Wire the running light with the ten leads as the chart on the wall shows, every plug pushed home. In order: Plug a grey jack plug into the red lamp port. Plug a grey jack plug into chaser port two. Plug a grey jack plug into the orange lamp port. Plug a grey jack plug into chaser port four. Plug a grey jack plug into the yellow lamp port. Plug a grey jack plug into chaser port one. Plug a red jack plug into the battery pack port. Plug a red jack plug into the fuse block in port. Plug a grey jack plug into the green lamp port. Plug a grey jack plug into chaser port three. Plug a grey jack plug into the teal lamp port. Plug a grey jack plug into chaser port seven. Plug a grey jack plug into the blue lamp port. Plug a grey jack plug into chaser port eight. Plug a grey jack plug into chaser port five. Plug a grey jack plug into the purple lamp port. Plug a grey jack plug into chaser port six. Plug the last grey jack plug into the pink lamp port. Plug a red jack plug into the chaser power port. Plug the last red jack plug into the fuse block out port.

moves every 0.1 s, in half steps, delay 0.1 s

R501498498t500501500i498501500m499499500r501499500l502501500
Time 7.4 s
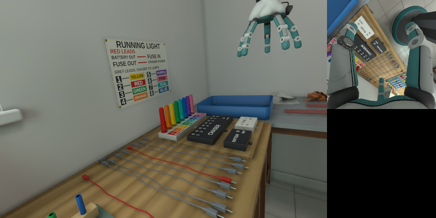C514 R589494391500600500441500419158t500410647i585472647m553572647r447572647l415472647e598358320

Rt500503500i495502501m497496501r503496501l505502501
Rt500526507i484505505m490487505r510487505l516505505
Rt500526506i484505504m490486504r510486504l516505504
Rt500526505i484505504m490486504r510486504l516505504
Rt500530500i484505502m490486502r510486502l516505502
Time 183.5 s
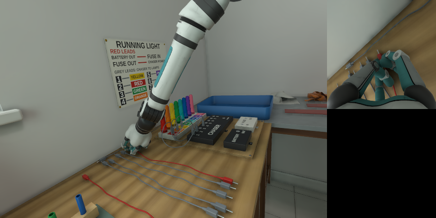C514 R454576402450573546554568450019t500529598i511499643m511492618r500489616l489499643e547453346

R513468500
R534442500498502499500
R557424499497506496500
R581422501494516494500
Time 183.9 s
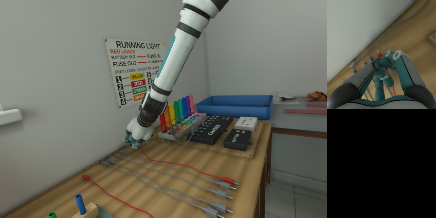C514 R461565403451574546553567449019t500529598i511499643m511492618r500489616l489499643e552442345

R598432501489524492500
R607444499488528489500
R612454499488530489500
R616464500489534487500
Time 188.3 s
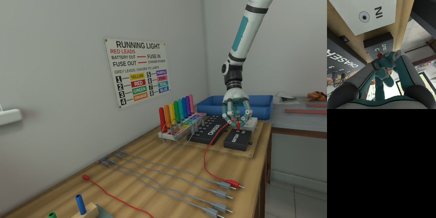C514 R567562397485585449481447417019t500529598i511499643m511492618r500489616l489499643e598427373

R503502504492500502500
R505504507489500503500
R505504512489500503500
R506504510492500502500
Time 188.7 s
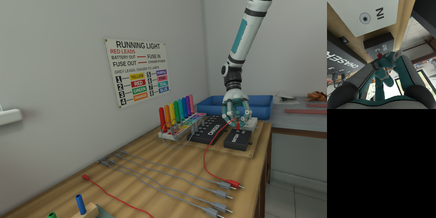C514 R567563398484582445481443420019t500529599i511500642m511492618r500489616l489499643e598429375

R504504505494500503500
R502502501
hold
hold
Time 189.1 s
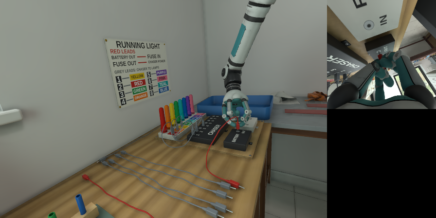C514 R567563399483579441482438423019t500529598i511500642m511492618r500489616l489500643e599432378

hold
R503504499
R503508499
R503510499
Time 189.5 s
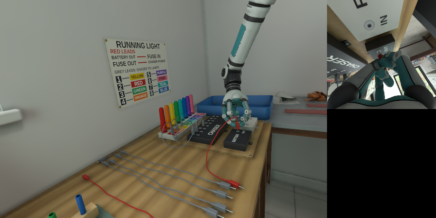C514 R567563399483579441482438423019t500529598i511500642m511492618r500489616l489500643e599433378

R501512498
R500510500500500500500
R501508498
R501506498
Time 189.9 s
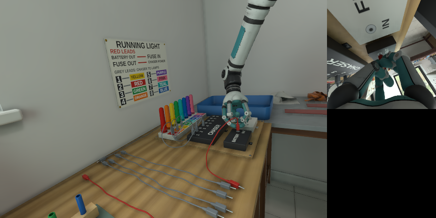C514 R567565400483579441482438423019t500529598i511502641m511492618r500489616l489502642e598434380

hold
hold
Ri505498500l495498500
Ri506497500l494497500
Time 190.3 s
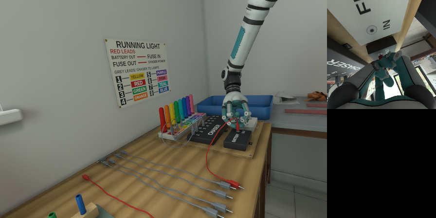C514 R567565400483579441482438423019t500529598i511502641m511492618r500489616l489502642e598434380

Ri506497500l494497500
Ri506497500l494497500
R503498499i508495503l492495503
Ri504496504l496495504
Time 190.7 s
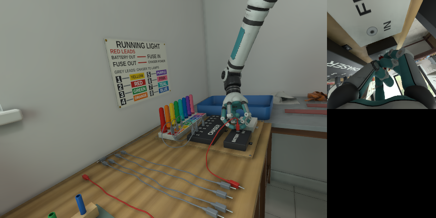C514 R567566400483579441482438423019t500529598i519498641m511492618r500489616l481498642e598434380

Ri499497503l500497503
Ri497499502l502499502
Ri498499502l502499502
Ri500499502
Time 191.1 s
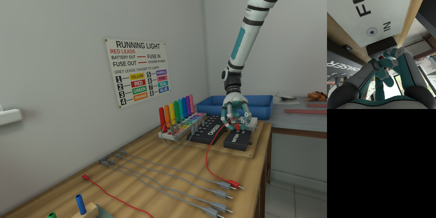C514 R567566400483579441482438423019t500529598i519495645m511492618r500489616l480495646e598434380

hold
hold
R500494496512502495500i500498501
R499488493526504489500l501500499
R498480487543508485500
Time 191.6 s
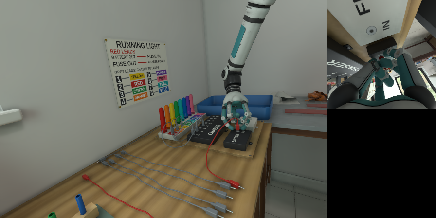C514 R567565400484582446480443420019t500529599i519493647m511492618r500489616l481494647e598433378

R497478485553510483500i500501500
R496480486545508484500
R497490494523504492500l499500501
hold
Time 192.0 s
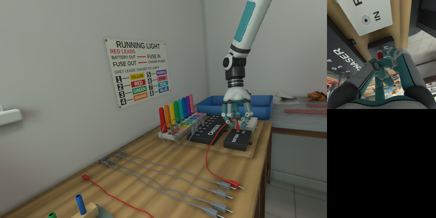C514 R567562398492597476470475408019t500529598i520494647m511492618r500489616l481494646e597418362

R503500499500500500500
R503498499
hold
R501496498507502499500
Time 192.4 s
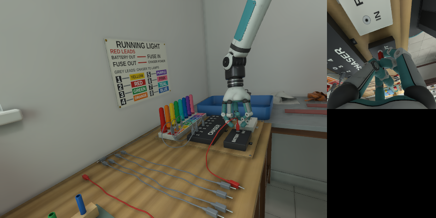C514 R567562398492597476470475408019t500529599i520494647m511492618r500489616l480494647e597417362

R500494496516502495500
R499490493524504490500
R500488491526506489500
R499490493524504493500
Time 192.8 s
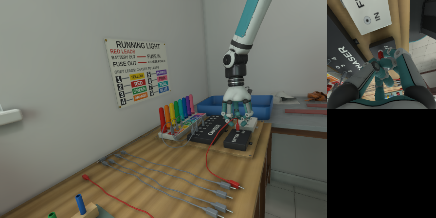C514 R567561398497600491466491406019t500529598i520494647m511492618r500489616l480494647e597413355

R500492496519502494500
R500494496511502497500
R501496498
hold
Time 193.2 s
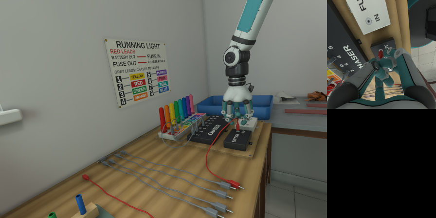C514 R566560397500600500465500406019t500529599i520494647m511492618r500489616l480494647e597411351

hold
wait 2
Ri497501500l503501500
Ri492502499l507502499
Rl508502499
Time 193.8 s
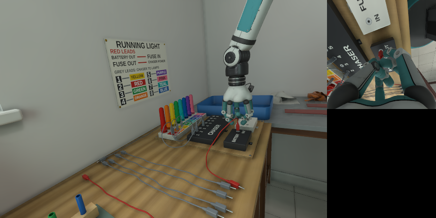C514 R566560397500600500465500406019t500529598i518494647m511492618r500489616l482494647e597411351

Ri491503498l509503498
Ri490503497l509503497
Ri490504496l510503496
Ri489504494l510503495
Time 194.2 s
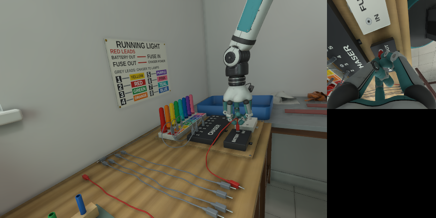C514 R566560397500600500465500406019t500529599i510497646m511492618r500489616l491497645e597411351

Ri488504492l511503494
hold
Ri488503493
hold
Rl510501495
hold
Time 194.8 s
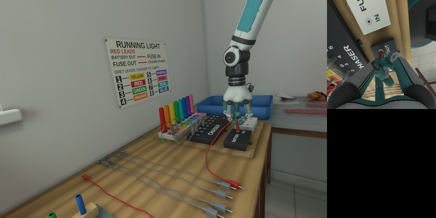C514 R566560397500600500465500406019t500529599i509498646m511492618r500489616l492498646e597411351

R503502499
R504508497
R504512497
R504518497
R505520498498500499500
